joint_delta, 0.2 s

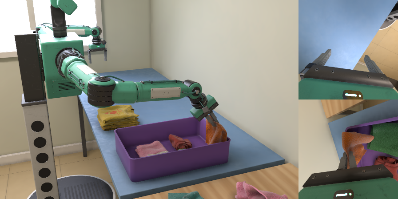R joints 70 83 -76 88 84 -48 97, 626 -633 168, 58 0 -81, -81 1 -58, 8. L joints 66 107 -62 129 98 -89 -53, 329 507 234, 0 0 -100, -97 -24 0, 110. Torso joints 635. Base. Camera -58 -1732 740, 31 89 -34, 94 -33 -2

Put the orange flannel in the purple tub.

R480505492508487559512497 B500500500
